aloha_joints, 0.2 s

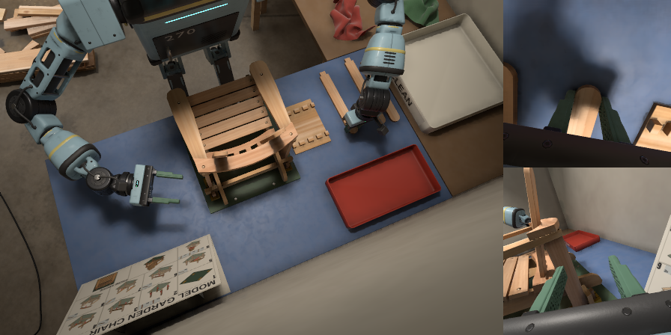R joints 43 58 -35 102 -35 36 -86, 518 -219 176, 44 89 -8, 89 -45 -3, 60. L joints 113 59 -122 89 -89 60 29, 489 423 14, 0 0 -100, 1 -100 0, 35. Torso joints 449. Base. Camera 782 -126 1112, -25 13 -96, 38 93 3
[1.974, 1.037, -2.124, 1.554, -1.548, 1.041, 0.513, 0.32, 0.754, 1.013, -0.603, 1.780, -0.615, 0.621, -1.495, 0.55, 0.449, 0.000, 0.000, 0.000]

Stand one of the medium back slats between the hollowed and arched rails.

[2.017, 1.058, -2.109, 1.593, -1.548, 1.092, 0.527, 0.01, 0.753, 1.014, -0.602, 1.780, -0.614, 0.622, -1.496, 0.55, 0.450, 0.000, 0.000, 0.000]
